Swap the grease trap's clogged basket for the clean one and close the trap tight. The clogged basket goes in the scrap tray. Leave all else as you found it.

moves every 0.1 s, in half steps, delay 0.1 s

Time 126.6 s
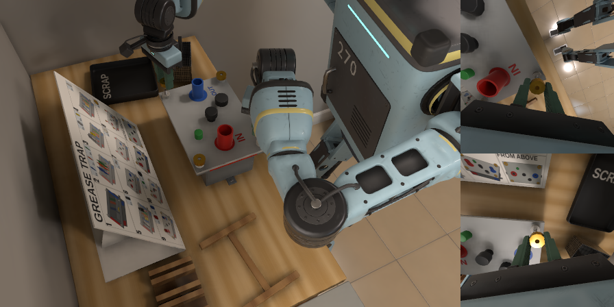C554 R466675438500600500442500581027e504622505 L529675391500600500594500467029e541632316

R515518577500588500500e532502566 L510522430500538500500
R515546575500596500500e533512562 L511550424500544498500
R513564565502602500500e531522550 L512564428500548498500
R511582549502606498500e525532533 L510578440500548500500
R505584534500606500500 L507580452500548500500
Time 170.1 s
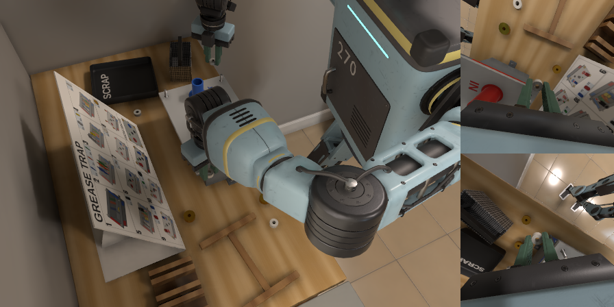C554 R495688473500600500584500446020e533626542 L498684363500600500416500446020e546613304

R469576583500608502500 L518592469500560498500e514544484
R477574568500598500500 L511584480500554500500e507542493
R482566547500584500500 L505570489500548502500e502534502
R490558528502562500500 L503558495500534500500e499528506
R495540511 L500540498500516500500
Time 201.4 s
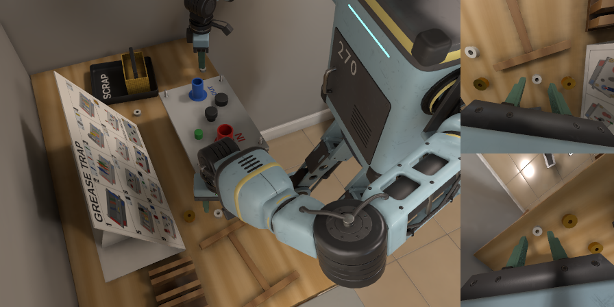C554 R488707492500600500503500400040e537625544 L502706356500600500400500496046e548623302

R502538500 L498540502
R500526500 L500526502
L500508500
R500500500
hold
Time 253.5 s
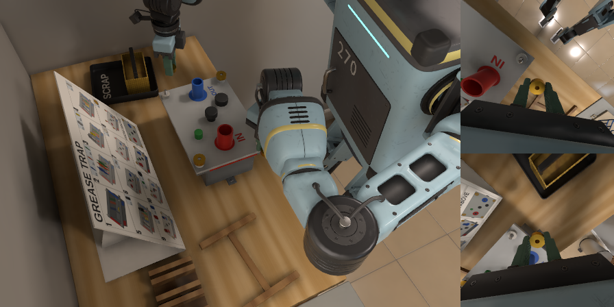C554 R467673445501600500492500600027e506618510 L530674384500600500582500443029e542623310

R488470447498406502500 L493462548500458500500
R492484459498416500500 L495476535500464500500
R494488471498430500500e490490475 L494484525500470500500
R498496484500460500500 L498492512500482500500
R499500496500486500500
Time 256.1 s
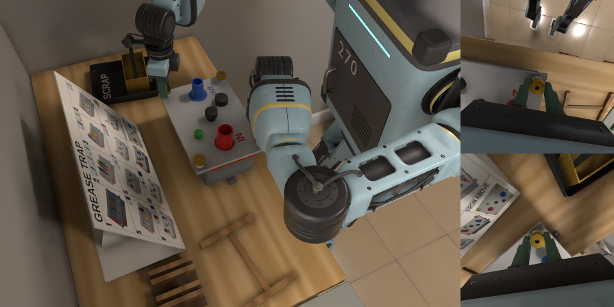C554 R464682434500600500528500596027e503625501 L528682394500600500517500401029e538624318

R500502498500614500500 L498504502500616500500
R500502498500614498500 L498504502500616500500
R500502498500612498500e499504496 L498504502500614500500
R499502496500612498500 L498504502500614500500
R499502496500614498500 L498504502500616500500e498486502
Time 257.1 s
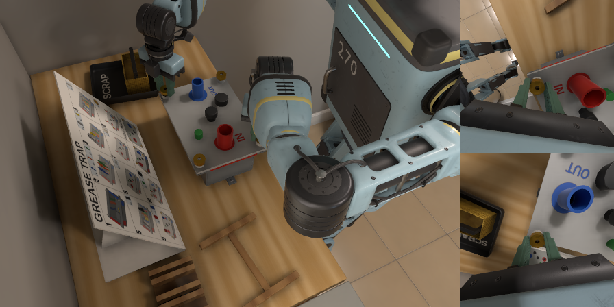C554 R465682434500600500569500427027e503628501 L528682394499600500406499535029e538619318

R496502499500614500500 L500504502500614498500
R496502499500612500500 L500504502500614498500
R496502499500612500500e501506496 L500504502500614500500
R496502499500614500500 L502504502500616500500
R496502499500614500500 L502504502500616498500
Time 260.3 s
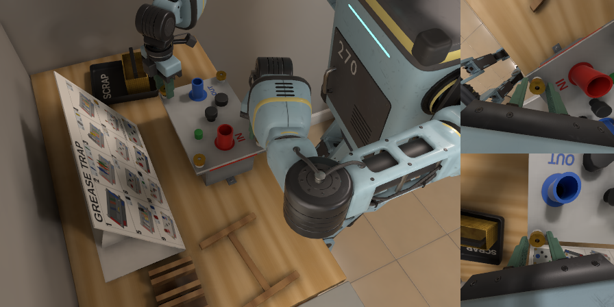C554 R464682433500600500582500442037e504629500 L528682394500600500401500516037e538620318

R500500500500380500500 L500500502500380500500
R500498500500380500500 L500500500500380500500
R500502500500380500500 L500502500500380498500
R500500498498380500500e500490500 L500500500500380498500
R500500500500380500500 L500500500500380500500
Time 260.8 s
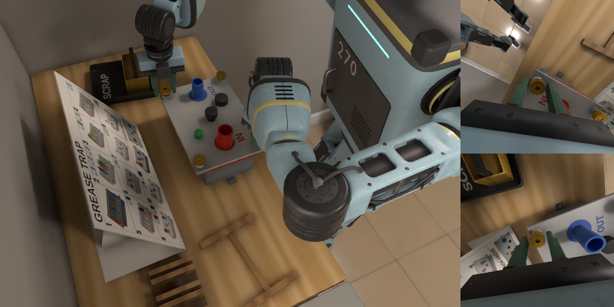C554 R464682433500600500588500548037e503626501 L528682394501600500442500418037e538623318

R500500500500382500500 L500500500500380500500e502508500
R500504500500380500500 L502502500500378500500
R500500500498380500500 L500500500500380500500
R500498500498380500500e498488502 L500500500500382500500
R500500500500380500500 L500500500500382500500
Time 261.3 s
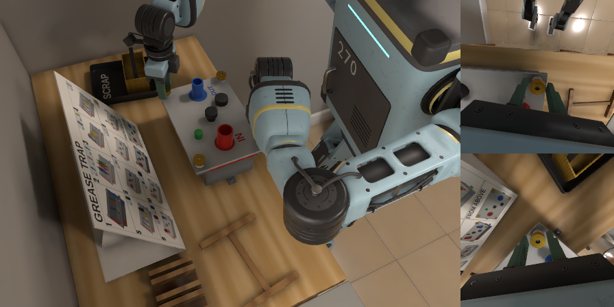C554 R464682433500600500495500600037e503625501 L528682394500600500548500412037e539627318

R500500500500386500500 L500500500500386500500e502510502
R500500500500396500500 L500500500500396500500
R500500500500436500500 L500500500500434500500
R500502500500476500500
hold
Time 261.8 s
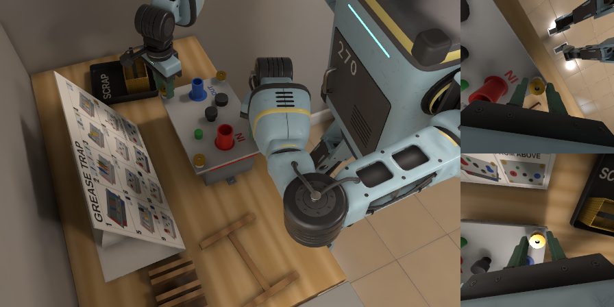C554 R464682433500600500431500572037e503624500 L528682394500600500594500465037e539630318

hold
R500500500500524500486 L500500500500522500486
R500500500500550500500 L500500500500550500500
R500500500500580500500 L500500500500582500500
R500500500500604500500e500500502 L500500500500604500500
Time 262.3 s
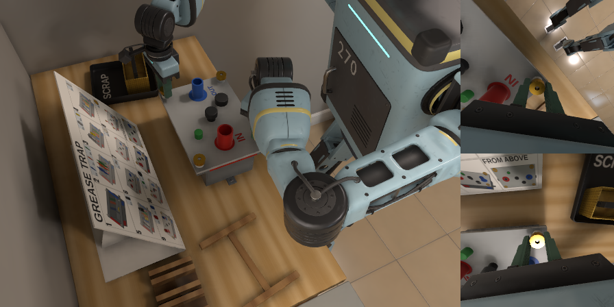C554 R464682434500600500459500591027e503625501 L528682394500600500576500435029e539629318

R500500500500618500500 L500500500500616500493
R500500498500620500495 L500500500500620500504e494480503
R502500498500620500500 L498500502500622500500
R502500498500620500500 L498500502500622500500
R500500498500620500500e500502498 L498500502500620500500
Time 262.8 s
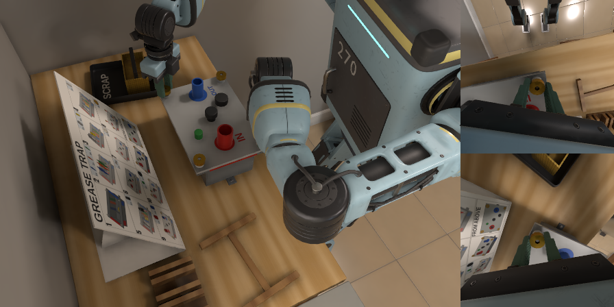C554 R464682434500600500563500578027e503626501 L528682394500600500477500403029e538625318

R499500496500620500500 L498500502500620500500
R499500496500620500500 L498500502500618500500e498482502
R499500496500620500500 L498502502500620500500
R499500496500620498500 L500502502500620500500
R497500496500620498500 L500502502500620500500
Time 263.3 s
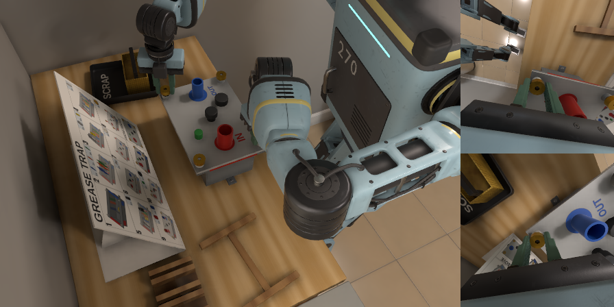C554 R465682434500600500597500478027e504628501 L528682394500600499403500477029e538621318

R497502496500620500500e499504496 L500502502500620500500
R497502496500620500500 L500502502500620500500
R495500497500620500500 L500502502500620500500e496486503
R495500497500620500500 L500502502500620500500
R495500497500620502500 L500502502500622500500
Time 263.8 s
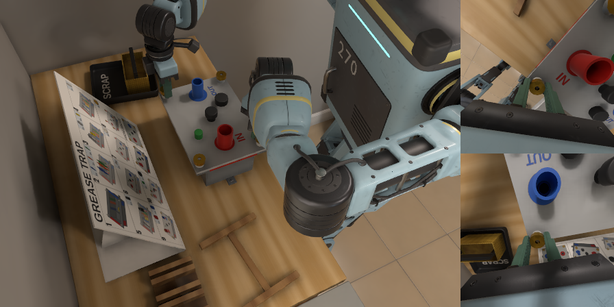C554 R465682434501600500523500403027e504630500 L528682394499600500436500577029e537618319

R496500499500620502500e502504498 L500502502500622500500
R496502499500620502500 L502502502500620500500
R496502499500620502500 L502502502500620498500
R496502501502620500500 L502502502500620498500
R496502501502620500500e499508496 L502502502500618500500e498488500
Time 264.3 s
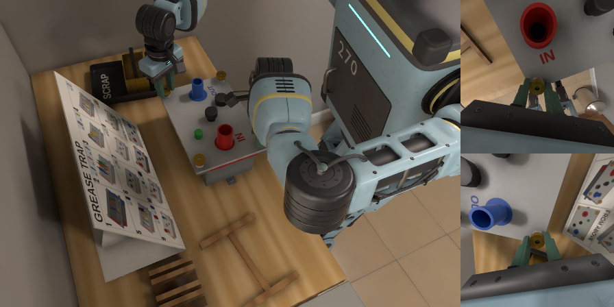C554 R465683433500600500423500436027e504633500 L528682394499600500542500591029e538616319

R496502501502616500500 L502502500500614500500
R496502501502604500500 L502502500500604498500
R498502502502564500500 L502502500500564498500
R498500502502524500500 L500502500500524500500
hold
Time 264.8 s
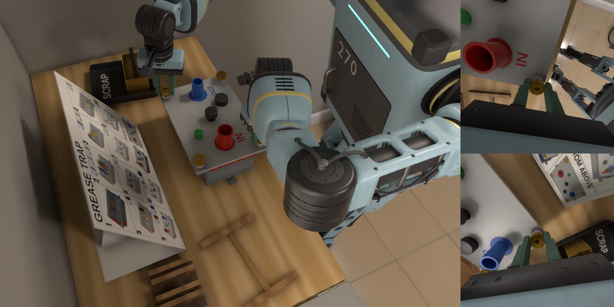C554 R465683433500600499400500503027e505635499 L528682394500600500591500541029e537614319

hold
R498500502502478500510 L500502500500478500510
R498500502500452500500 L500502500500450500508
R498500502500420500500e496486503 L500500500500418500500
R500500500500394500500 L500498500500394500500e500502500
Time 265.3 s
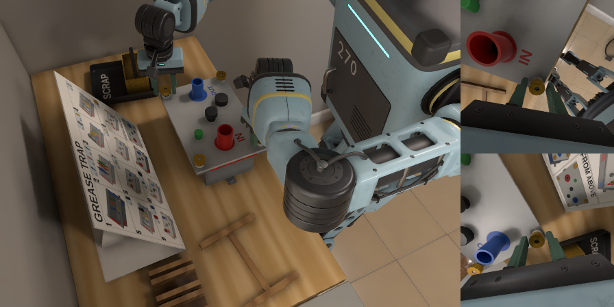C554 R464683434500600500405500470037e504633500 L528683394500600500572500570037e537615319

R500500498500382500500 L500498500500384500500
R500500500500380500500 L500500500500382500500
R500502500500380500500 L500502500500380500500e500508500
R500500500500380500500 L500500500500378500500
R500500500500380500500e498486502 L500500500500380500500
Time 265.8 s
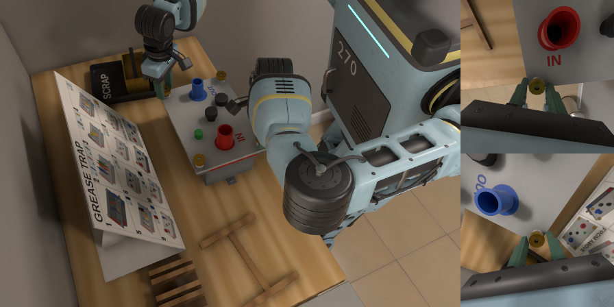C554 R464683434500600500484500401037e504631500 L528682394499600500471500596037e537617319

R500500500500380500500 L500500500500380500500
R500498500498380500500 L500500500500380500500
R502500500500378500500 L500500500500380500500e500506500
R500500500500380500500 L500500500500380500500
R500500498500380500500e498488500 L500500500500380500500
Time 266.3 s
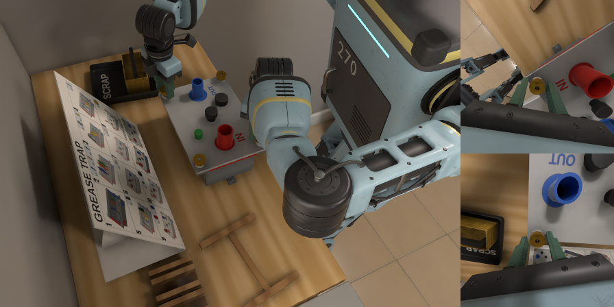C554 R464682434500600500582500442037e503629500 L528682394499600500401500516037e538620319

R500502498500380500500 L500502500500380500500
R500500500500380500500 L500500500500380500500
R500500500500380500500 L500500500500380500500e502510500
R500500500500380500500 L500500500500380500500
R500500500500380500500e498488502 L500500500500380500500
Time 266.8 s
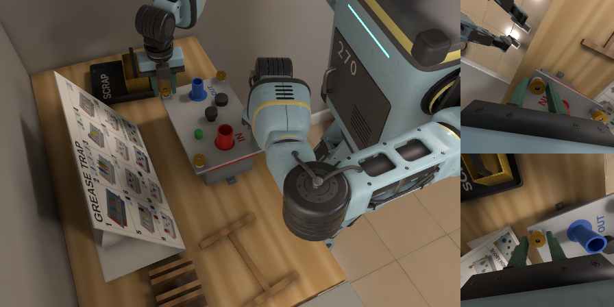C554 R464682433500600500588500548037e503626500 L528682394500600500442500419037e538623318

R500502500500380500500 L500500500500380500500e502512500
R500498500498378500500 L500500500500378500500
R500498500498378500500 L500498502500378500500
R500504502500380500500 L502502500500380500500e502516498
R500502500500382500500 L500500500500382500500
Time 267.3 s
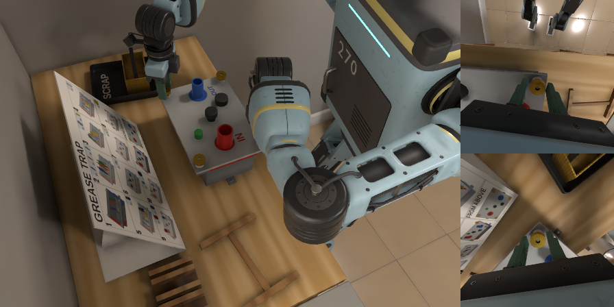C554 R464683433500600500496500600037e503625501 L528682394500600500547500412037e539627318

R500498500500384500500e498490500 L498500500500384500500
R500498500500396500500 L498500500500396500500
R500498500500436500500 L500500500500436500500
R500502500
hold
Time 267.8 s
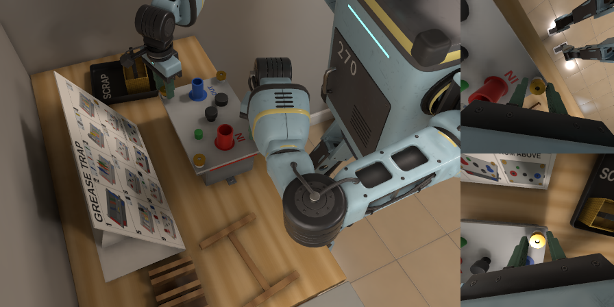C554 R464683433500600500431500572037e503624501 L528682394501600500594500465037e539630318

hold
R500500500500522500486 L500500500500522500486
R500500500500548500500 L500500500500548500500e498486498
R500500500500580500500 L500500500500580500500
R500500500500606500500 L500500500500606500500
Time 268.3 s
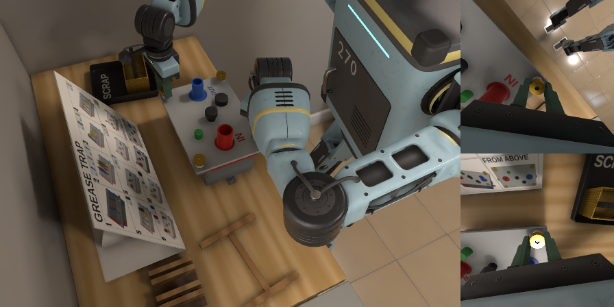C554 R464683434500600500459500591027e503624501 L528682394501600500577499436029e539628318

R500500500500618500500e500502500 L500500500500618500500
R500500498500620500495 L500500500502620500493
R500500498500620500500 L498500502502620500504
R500500498500620500500 L498500502500620500500e496480503
R500500498500620500500 L498500502502620500500
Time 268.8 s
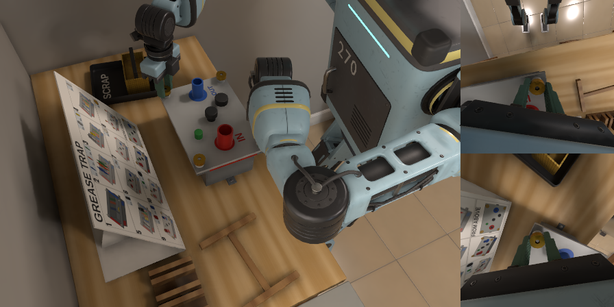C554 R464683434500600500563500577027e503626501 L528682394500600499477499403029e538624318

R499500496500620500500e499502496 L498502502502620500500
R499500496502620500500 L498502502502620500500
R499500496500620500500 L498502502502622500500
R499500496500620500500 L500502502502622500500
R497500496500620500500e499504496 L500502502502620500500e496484503
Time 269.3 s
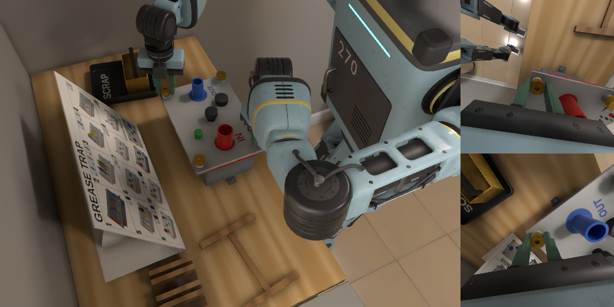C554 R465683434500600501597500478027e504628501 L528683394500600499402500478029e538621318

R497500496498620500500 L500502502502620500500
R497500496498620500500 L500502502500620500500
R495500497500620500500 L500502502500620500500
R495500497500622500500e499506496 L500502502500620500500
R495500497500620502500 L500502502500620498500
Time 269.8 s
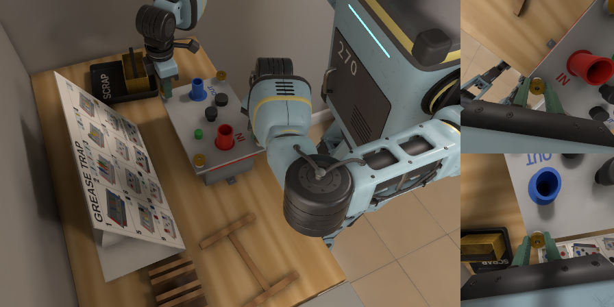C554 R465683434501600501523500403027e504630500 L528683394499600500437500577029e538618319

R496500499500620502500 L500502502500620498500
R496500499500620502500e502508498 L502502502500622498500e498486502
R496500499500620502500 L502502502500622500500
R496500501502620502500 L502502502500620500500
R496500501502620500500e499508496 L502502502500620498500
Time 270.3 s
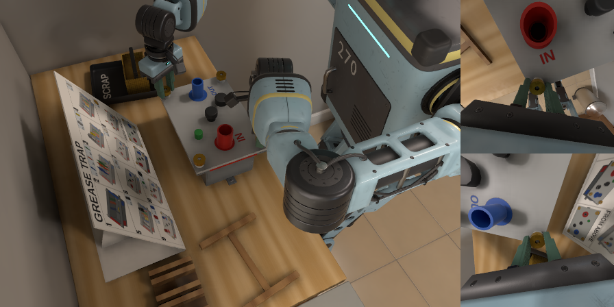C554 R465683433500600500423500436027e504633500 L528683394499600500541500591029e537615319

R496500501502616500500 L502502500500616498500
R496500501502604500500 L502502500500604498500
R498500500502564500500 L502502500500564500500
R498500502502524500500
hold
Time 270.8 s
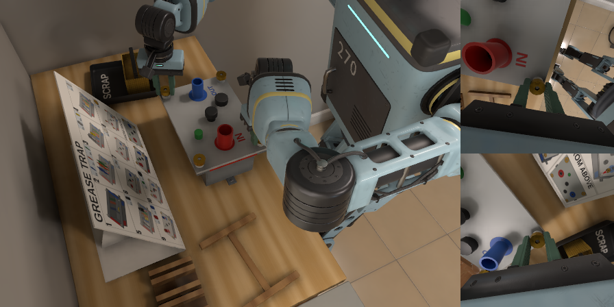C554 R465683433500600500400500502027e504635500 L528683394500600500591500541029e537615319

hold
R498500502500478500510 L500500500500478498510e500496502
R498500502500452500500 L500500500500450498508
R498500500500418500500 L498500500500418500500
R500502500500394500500e496486501 L500502500500394502500
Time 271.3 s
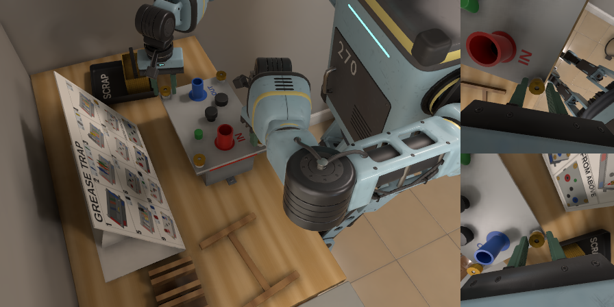C554 R464683434500600500405500469037e505634500 L528683394500600500572500570037e537615319

R500500500500384500500 L500500500500384502500
R500498500500380500500 L500500500500380500500e500504500
R500500500500380500500 L500500500500380500500
R500500500500380500500 L500500500500380500500
R500502500500380500500e498488502 L500500500500380500500
